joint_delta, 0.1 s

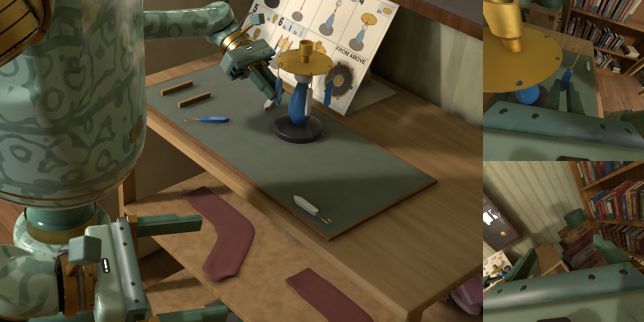R joints -52 46 41 125 -40 32 -86, 359 -391 1085, 87 49 -7, 46 -85 -25, 110. L joints -24 18 40 97 119 -83 118, 305 425 858, 73 -51 -45, -58 -82 -1, 13. Torso joints 389. Base. Camera 513 -1008 1656, -15 81 -56, 98 21 4

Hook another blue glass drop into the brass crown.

R500500500500500499500500 L506510500486506497499487 B500500500
